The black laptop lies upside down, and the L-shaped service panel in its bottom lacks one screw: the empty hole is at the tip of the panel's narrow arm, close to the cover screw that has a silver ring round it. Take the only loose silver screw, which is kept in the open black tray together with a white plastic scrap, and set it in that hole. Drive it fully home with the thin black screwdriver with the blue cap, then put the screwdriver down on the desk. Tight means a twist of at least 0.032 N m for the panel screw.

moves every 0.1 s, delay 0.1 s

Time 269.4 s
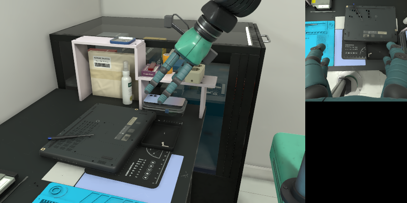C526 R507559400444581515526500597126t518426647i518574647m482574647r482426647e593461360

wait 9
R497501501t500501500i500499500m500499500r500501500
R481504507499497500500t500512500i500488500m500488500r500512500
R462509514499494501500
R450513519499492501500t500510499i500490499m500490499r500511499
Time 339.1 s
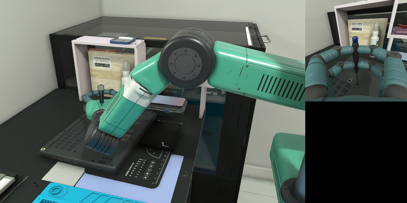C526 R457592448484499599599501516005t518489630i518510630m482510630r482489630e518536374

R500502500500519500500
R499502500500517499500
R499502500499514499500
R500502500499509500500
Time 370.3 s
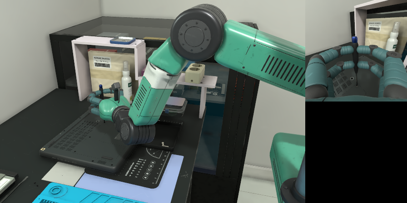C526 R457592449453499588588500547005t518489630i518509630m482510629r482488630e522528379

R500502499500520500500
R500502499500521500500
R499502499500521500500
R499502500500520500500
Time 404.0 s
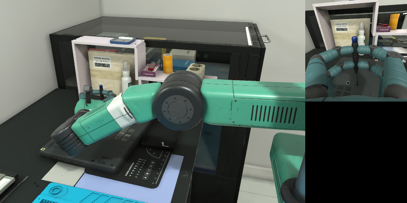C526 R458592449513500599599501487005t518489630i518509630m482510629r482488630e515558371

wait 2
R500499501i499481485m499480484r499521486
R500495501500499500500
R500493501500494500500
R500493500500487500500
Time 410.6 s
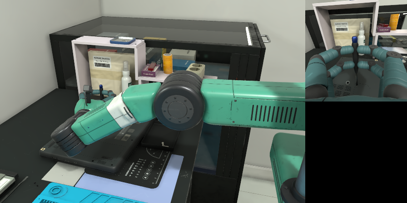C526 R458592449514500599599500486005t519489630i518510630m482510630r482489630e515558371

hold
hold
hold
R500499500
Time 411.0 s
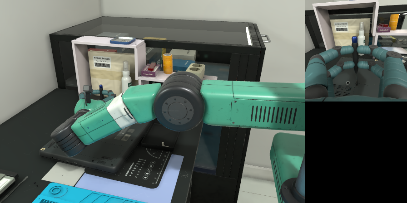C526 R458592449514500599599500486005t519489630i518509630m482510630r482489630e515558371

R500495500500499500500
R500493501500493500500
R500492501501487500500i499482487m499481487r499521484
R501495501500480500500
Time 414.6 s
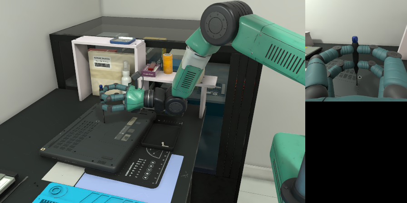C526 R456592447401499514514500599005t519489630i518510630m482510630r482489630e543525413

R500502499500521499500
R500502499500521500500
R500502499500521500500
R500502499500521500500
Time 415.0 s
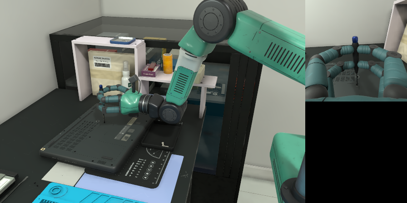C526 R456592448408499539539500592005t519489630i518510630m482510630r482489630e537523404

R500502499500521499500
R499502499500521499500i499481487m499481487r499521484
R499502499500521500500
R500502498500521500500
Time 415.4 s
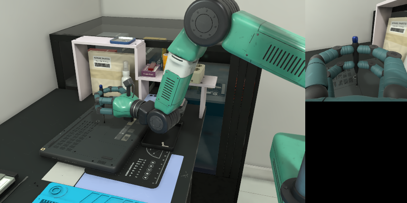C526 R456592448422500562562500578005t519489630i518510630m482510630r482489630e530523393

R500502498500521500500
R499502499500521500500
R499502499500521500500
R499502499499521500500
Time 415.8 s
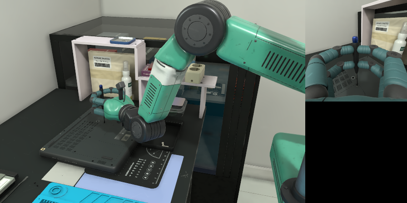C526 R457592448441499581581500559005t519489630i518510630m482510630r482489630e525525383

R500502499499521500500
R500502499500520499500
R499502499500520499500
R499502499500521500500
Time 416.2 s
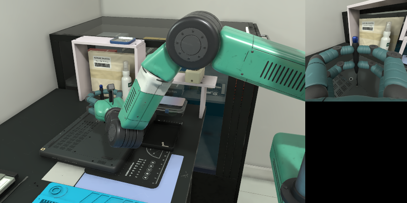C526 R457592448464500593593500536005t519489630i518510630m482510630r482489630e520531376

R499502500500521500500
R500502500500520500500
R500502500500519500500
R500502500500519500500
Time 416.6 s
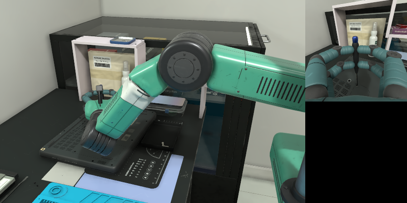C526 R458592449491500600600500509005t519489630i518510630m482510630r482489630e517542372

R499502500500517500500
R499502500499514500500
R500502500499509500500
hold
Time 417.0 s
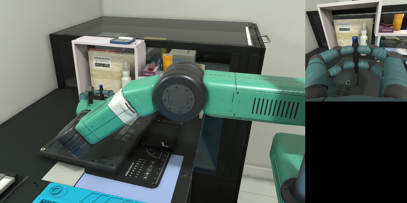C526 R458592449511500599599501489005t519489630i518510630m482510630r482489630e515557371

hold
hold
R500499500
R500495501500499499500
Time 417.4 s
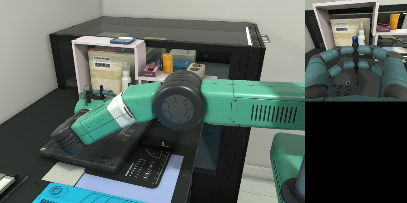C526 R458592449513501599599501487005t519489630i518510630m482510630r482489630e515557371

R500493501501494499500
R500493501501487500500
R501496500500481500500
R501497500499476500500
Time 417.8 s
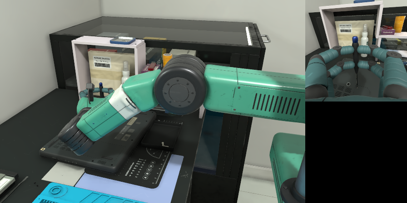C526 R457590449498499600600500502005t519489630i518510630m482510630r482489630e517544372

R502497500500474500500
R502498501500471500500
R502499501500468500500
R502499501499467500500
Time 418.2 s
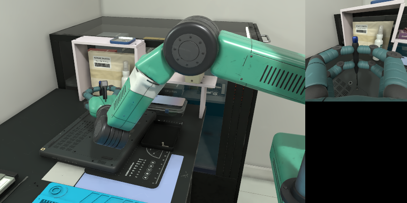C526 R457588449462499592592500538005t519489630i518510630m482510630r482489630e522527378

R502499501499467499500t500510494i499481486m499481486r499521485
R501500501500467499500
R500500501500466500500
R500500501500466500500
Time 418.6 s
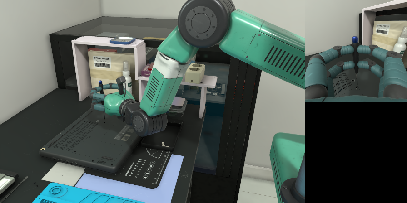C526 R456588448426500567567500574005t519489630i518510630m482510630r482489630e531519392

R500500501500467500500
R501500501500467500500
R500500502500466501500
R500500503501466501500
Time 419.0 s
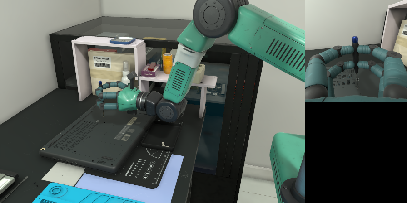C526 R456588447405500530530501595005t519489630i518510630m482510630r482489630e541520407

R500500503501469500500
R501500502501475500500
R501500501501484500500
R500500500501492500500
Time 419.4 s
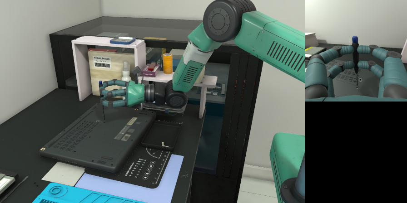C526 R456588447400500497497501600005t519489630i518510630m482510630r482489630e548526417

hold
hold
hold
R499504500
R499508500
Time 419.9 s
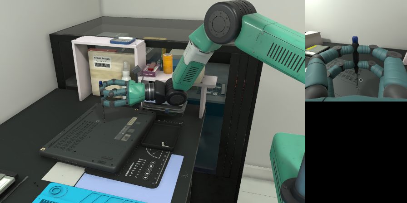C526 R456588447400500494494500600005t519489630i518510630m482510630r482489630e548527418

R499509500
R500507500
R500505499
R500504500
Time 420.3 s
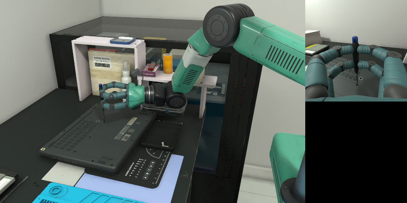C526 R456591447400500494494500600005t519489630i518510630m482510630r482489630e548529419

R500503500500505500500
R501502500500510500500
R500502499500515500500
R500502499500517500500
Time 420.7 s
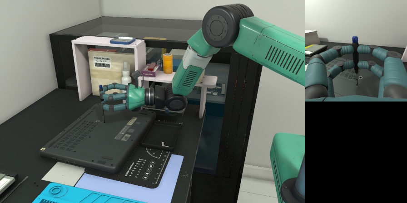C526 R456592447400500502502500600005t519489630i518510630m482510630r482489630e546527416

R500502499500519500500
R500502499500520500500
R500502499500521500500
R500502499500521499500
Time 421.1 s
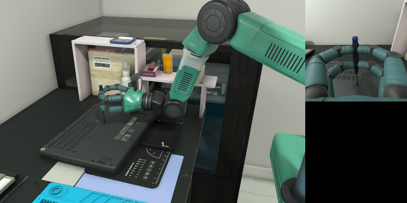C526 R456592447404499527527500596005t519489630i518510630m482510630r482489630e540524408

R499502499500521499500
R499502499499521500500
R500502499499521500500
R500502499500521500500
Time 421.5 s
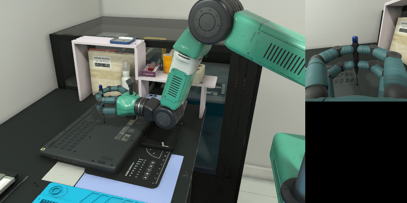C526 R456592448414500552552500586005t519489630i518510630m482510630r482489630e534522398

R499502498500521499500i500481485m500480485r500520486
R499502498500521500500
R499502499500521500500
R500502499500520500500
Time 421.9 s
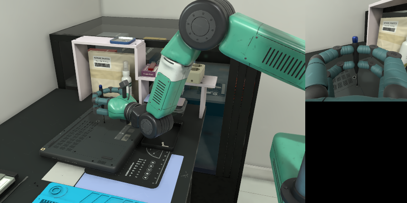C526 R456592448431500572572500569005t519489630i518510630m482510630r482489630e527524388

R499502499500520500500
R499502499500521500500
R499502499500521500500
R499502499499521500500
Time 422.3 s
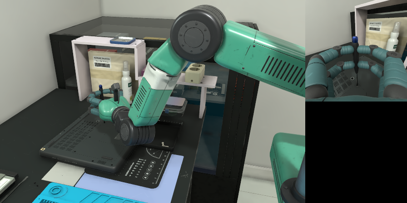C526 R457592448453499588588500547005t519489630i518510630m482510630r482489630e522528379

R500502500499520500500
R500502500500520500500
R499502500500520500500
R499502500500521500500
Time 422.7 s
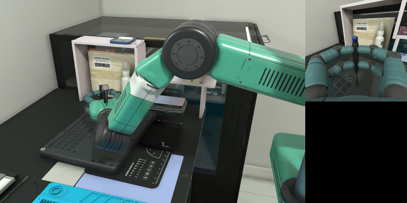C526 R457592449477499597597500523005t519489630i518510630m482510630r482489630e518536374

R499502500500520500500
R500502500500519500500
R500502500500516500500
R499502500500514500500
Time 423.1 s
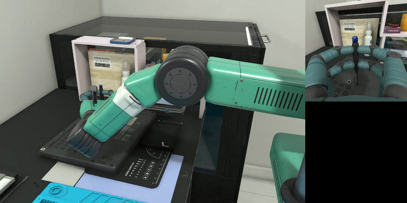C526 R458592449503500600600501497005t519489630i518510630m482510630r482489630e516550372

R500502500500509499500
hold
hold
R500502500500500500500
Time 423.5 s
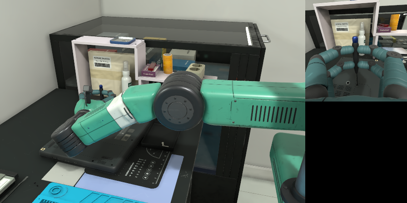C526 R458592449513500599599500487005t519489630i518510630m482510630r482489630e515558371

hold
R500500500
R500496500
R500494501500497500500
R500493501500491500500
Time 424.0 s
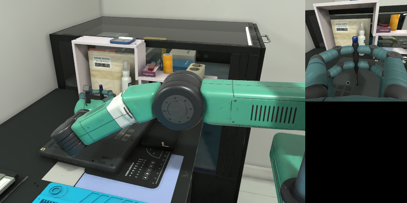C526 R458591449512500599599500488005t519489630i518510630m482510630r482489630e515556371

R501494501500484500500
R501496500500478500500
R502497500500475500500
R502498500499472500500
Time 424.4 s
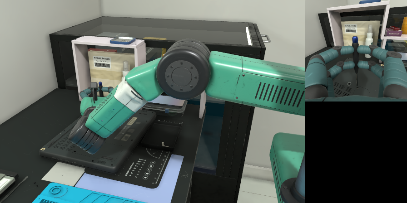C526 R457589449486499599599500514005t519489630i518510630m482510630r482489630e518536373

R502498501499469500500
R502499501499468500500
R502499501500467500500
R501500500500467500500
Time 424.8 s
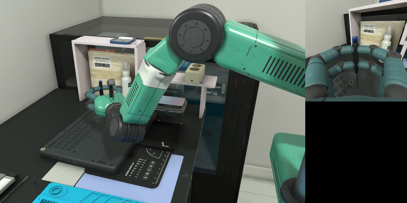C526 R457588449447500585585500553005t519489630i518510630m482510630r482489630e525523382

R501500500500466500500
R501500501500466500500
R501500502500466500500
R500500502500466500500
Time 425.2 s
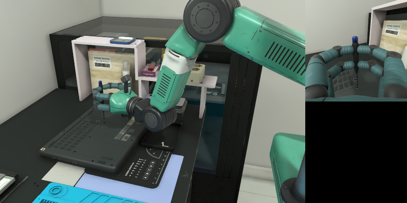C526 R456588448416500554554501584005t519489630i518510630m482510630r482489630e535519398

R500500502501467500500
R500499502501467500500
R500500502501467500500
R501500502501472500500
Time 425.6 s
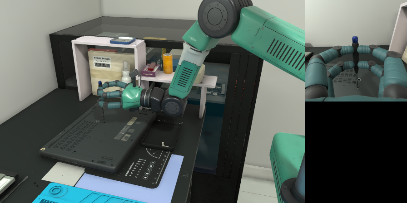C526 R456588447401500514514501599005t519489630i518510630m482510630r482489630e545522412

R501500502501479500500
R500500501500488501500
hold
hold
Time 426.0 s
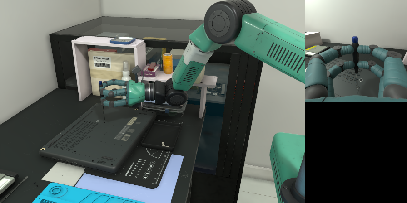C526 R456589447400500494494501600005t519489630i518510630m482510630r482489630e548527418

R500499500501500500500
hold
hold
R499504500
